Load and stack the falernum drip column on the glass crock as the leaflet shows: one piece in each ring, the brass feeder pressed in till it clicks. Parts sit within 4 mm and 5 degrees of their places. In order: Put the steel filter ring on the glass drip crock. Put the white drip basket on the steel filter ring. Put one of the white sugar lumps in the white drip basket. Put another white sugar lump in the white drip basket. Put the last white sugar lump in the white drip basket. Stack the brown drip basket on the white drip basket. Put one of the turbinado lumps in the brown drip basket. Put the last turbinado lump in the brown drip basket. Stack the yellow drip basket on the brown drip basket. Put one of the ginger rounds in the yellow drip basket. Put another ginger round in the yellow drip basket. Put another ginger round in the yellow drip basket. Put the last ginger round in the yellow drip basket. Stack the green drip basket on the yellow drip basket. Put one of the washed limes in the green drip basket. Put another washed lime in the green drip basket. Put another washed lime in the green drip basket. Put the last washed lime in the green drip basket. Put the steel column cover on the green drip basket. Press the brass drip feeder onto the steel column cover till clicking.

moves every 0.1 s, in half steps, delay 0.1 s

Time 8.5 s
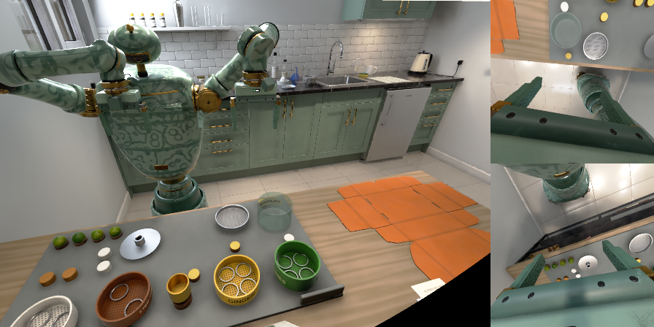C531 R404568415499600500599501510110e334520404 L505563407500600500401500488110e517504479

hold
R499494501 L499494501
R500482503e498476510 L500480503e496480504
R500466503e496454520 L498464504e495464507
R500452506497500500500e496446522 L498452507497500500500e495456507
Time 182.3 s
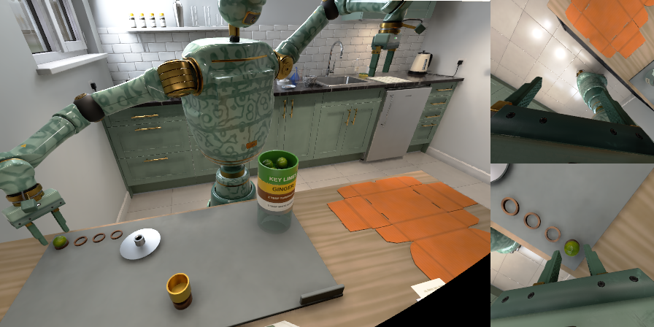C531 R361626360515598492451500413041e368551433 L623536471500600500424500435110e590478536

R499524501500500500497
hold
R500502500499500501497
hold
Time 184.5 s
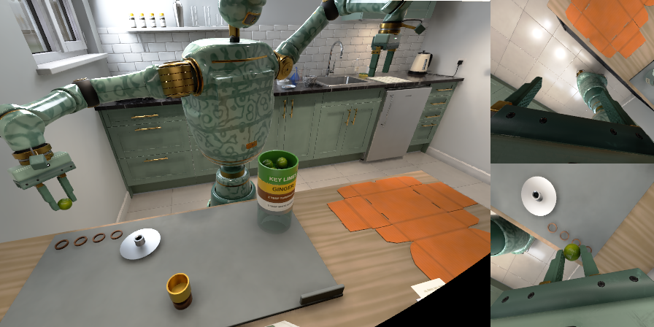C531 R382595362514599491451499413030e365540439 L623536471500600501424500435110e590478536

R602478507e501506477
R605478505e503512465
R605476502
R605476499500498497500
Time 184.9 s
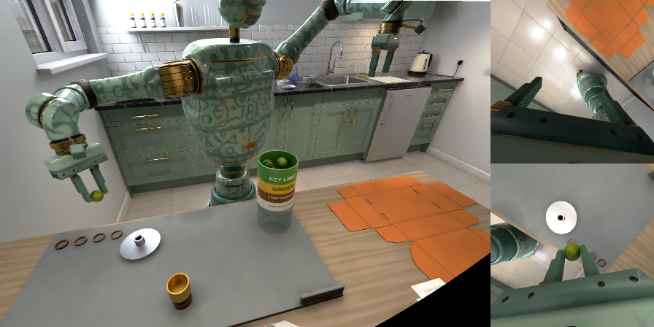C531 R404590364514599491451499413030e366541434 L623536471500600501424500435110e590478536

R603476497
R602476496e520502422
R603478497e525502415
R602478499
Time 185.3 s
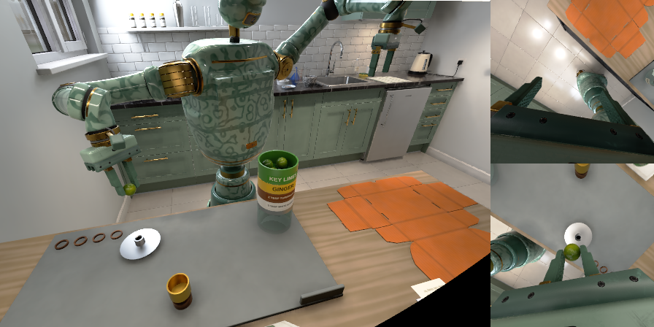C531 R427585363514599491451499413030e368541418 L623536471500600500424501435110e590478536

R605478499500500497500
R602480502
R603478506
R601478510
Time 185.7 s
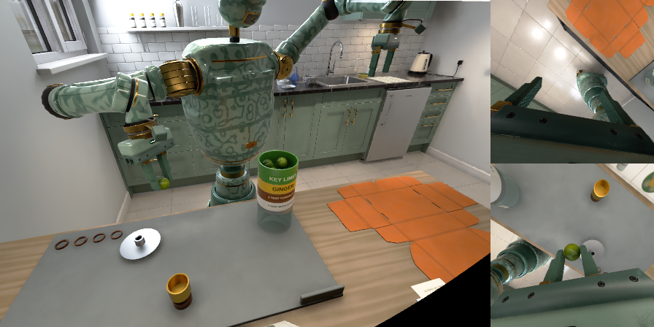C531 R449580363515599491451499413030e377536398 L623536471500600501424501435110e590478536

R601478516
R601478519
R601480521501500499500
R602478526e592456440
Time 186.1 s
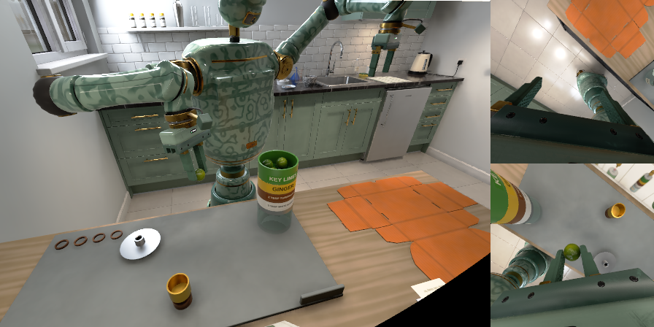C531 R471576366514599491451499413030e392528379 L623536471500600501424501435110e590478536

R601476527e597454449
R599476528500500497500e600462458
R599476528e605468466
R599476526e604470475
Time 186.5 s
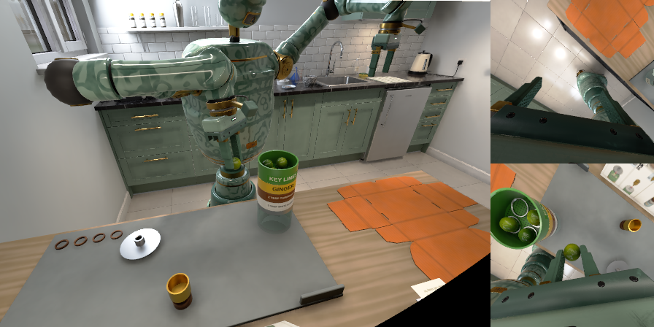C531 R494571371514599491451499413030e414519367 L623536471500600501424501435110e590478536

R599476526
R598482521
R594492517
R570508512
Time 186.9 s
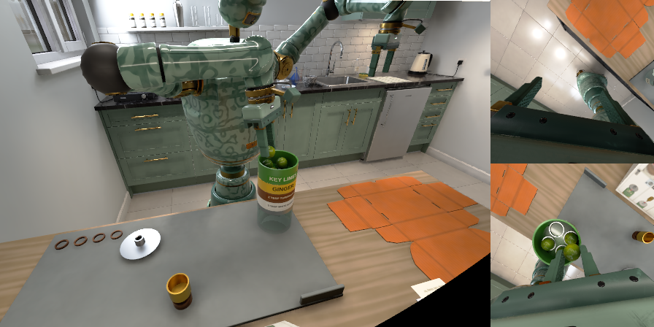C531 R515566376514599491451499413030e438513363 L623536471500600501424501435110e590478536

R542518505
R518514499
hold
hold
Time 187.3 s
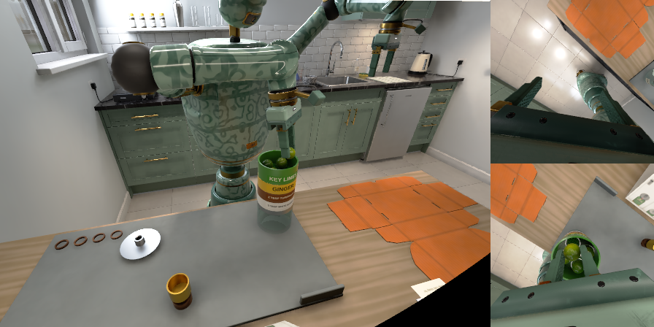C531 R526569378514599491451499413030e449513363 L623536471500600501424500435110e590478536

hold
hold
R500522500
R500546500
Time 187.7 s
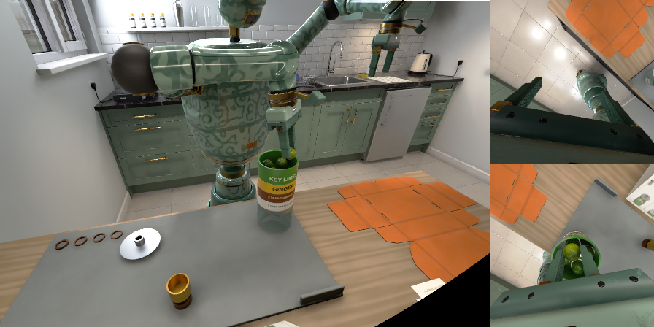C531 R526570378515598491451500413030e449514362 L623536471500600500424500435110e590478536

R500552500
R500546500
R499536501
R499522501
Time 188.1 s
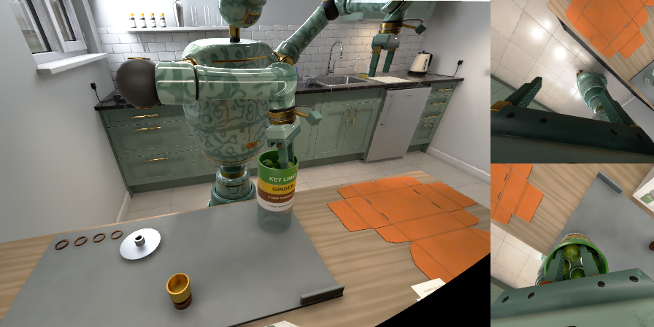C531 R526581378515598491451500413030e450519361 L623536471500600500424500435110e590478536

R500510500
R500504500501500499505
hold
hold
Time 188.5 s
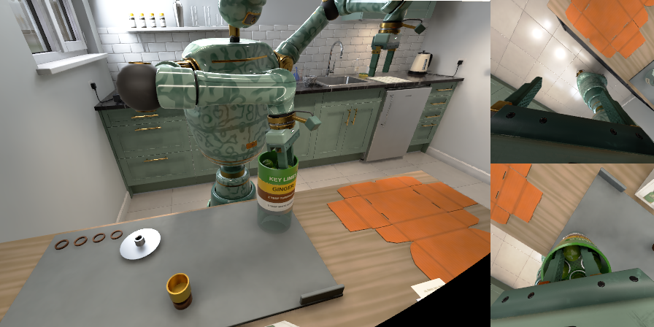C531 R526583378515598492451500413035e450521361 L623536471500600500424500435110e590478536

R499498501
hold
hold
hold
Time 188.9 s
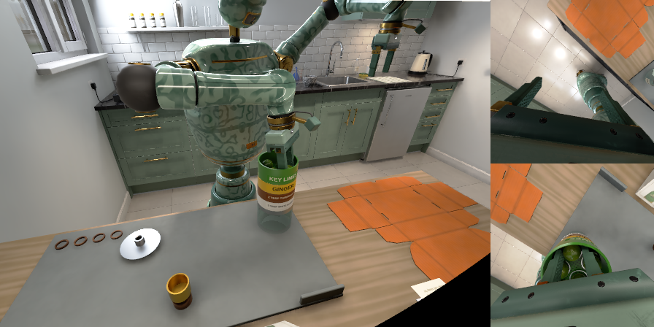C531 R526583378516598492451500413035e449521361 L623536471500600500424500435110e590478536

R500492500
R500482500
R499472501
R499464501
